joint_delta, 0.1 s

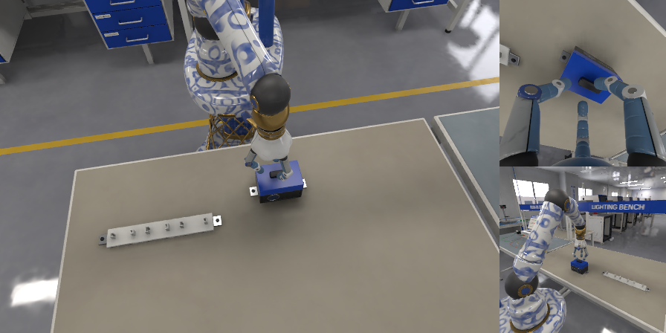R joints 2 28 34 98 -17 57 -66, 491 197 981, 1 4 -100, -24 97 4, 42, tips 0 -29 146, 25 14 146, -25 15 146. Torso joints 528. Base. Camera 898 199 1663, -51 -7 -86, -8 100 -4

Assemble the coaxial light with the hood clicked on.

R508474511468520555485502t500499500i502501500m498501500
